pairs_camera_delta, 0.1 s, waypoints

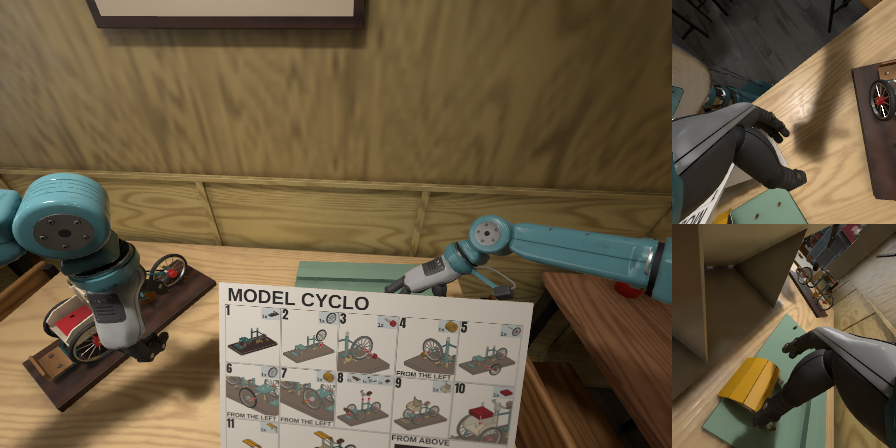R 173 180 603, 0 78 62, -100 -3 4, 96, tips 15 -10 124, 24 102 125, 6 104 126. L -281 142 440, -2 25 97, -6 -97 25, 56, tips 15 -11 124, 23 -82 125, 7 -82 125. Base. Head -7 37. Camera 594, 0 -80 -60

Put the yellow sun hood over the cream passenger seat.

R: position x=+2 y=+2 z=+1 rotation rx=+0.1 ry=-0.6 rz=-0.2 thumb thumb_x=+0 thumb_y=-1 thumb_z=-1 index index_x=+0 index_y=+2 index_z=-1 middle middle_x=+0 middle_y=+0 middle_z=-1 | L: position x=+1 y=+0 z=+0 grip=+1 thumb thumb_x=-1 thumb_y=+0 thumb_z=+0 index index_x=+0 index_y=+0 index_z=+0 middle middle_x=+0 middle_y=+0 middle_z=+0 | base forward=+0 left=+0 turn_left=+0.0
